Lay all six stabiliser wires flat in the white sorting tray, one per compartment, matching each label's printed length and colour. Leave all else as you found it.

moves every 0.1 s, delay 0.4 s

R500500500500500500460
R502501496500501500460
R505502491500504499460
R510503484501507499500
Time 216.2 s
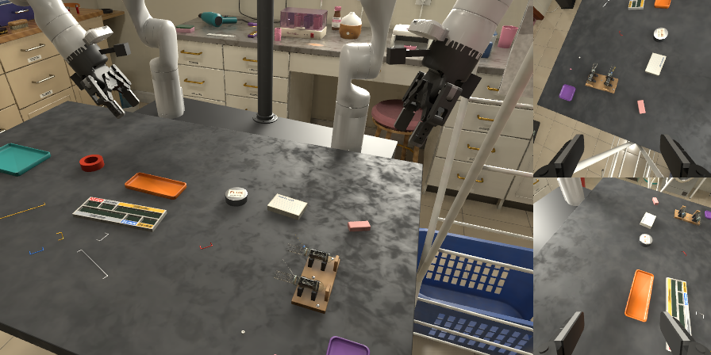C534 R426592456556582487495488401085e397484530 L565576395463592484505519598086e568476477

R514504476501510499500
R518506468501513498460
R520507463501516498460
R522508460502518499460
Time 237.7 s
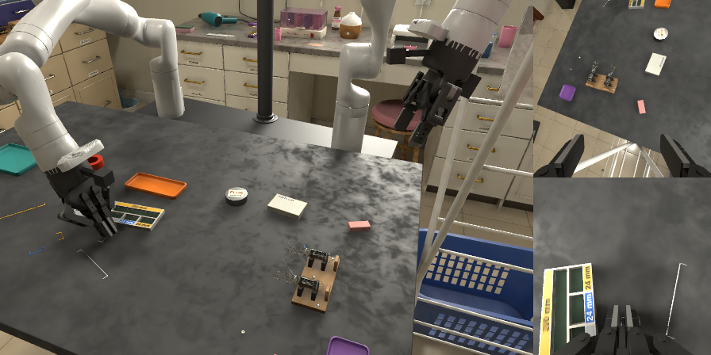C534 R427630394538591484462500408006e391534482 L565576395463592484505519598086e568476477

hold
hold
hold
hold
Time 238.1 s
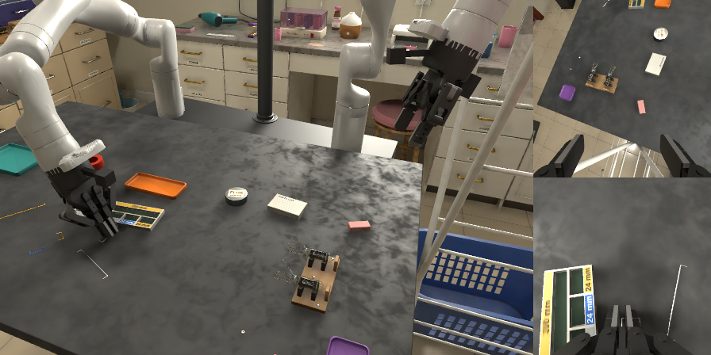C534 R427630394538591484462499408006e392534482 L565576395463592484505519598086e568476477

hold
hold
hold
hold
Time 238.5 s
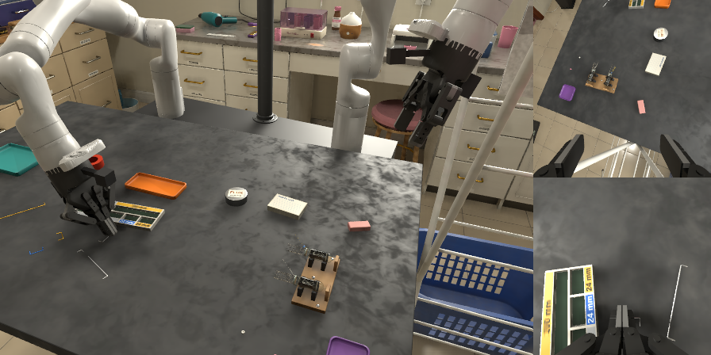C534 R427630394538591484462500408000e392534482 L565576395463592484505519598086e568476477

R500497503500500498510
R501491508499500497500
R502487514499500498508
R505485518
R504493514501500502500
R502500508501500503500
hold
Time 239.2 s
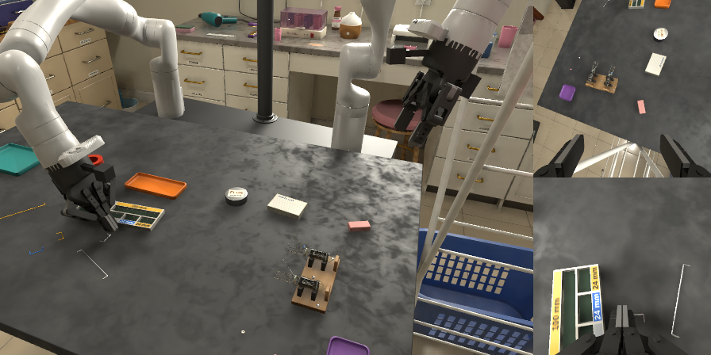C534 R427628397541590483462500408000e390532484 L565576395463592484505519598086e568476477

hold
hold
R500500500
hold
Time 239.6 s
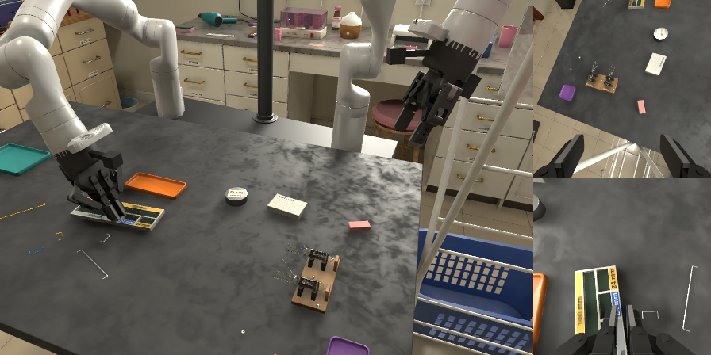C534 R429625402538591484462500407006e390525488 L565576395463592484505519598086e568476477

hold
R498501494500499500500
R496501489
R496502486500498500500
R496503485500497500500
R497504489
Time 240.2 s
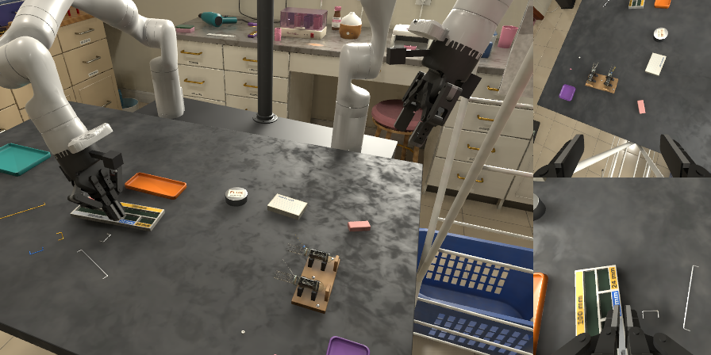C534 R429625402538591484462500407006e390525488 L565576395463592484505519598086e568476477

R498504495
R500503498
R501505499
R500507500
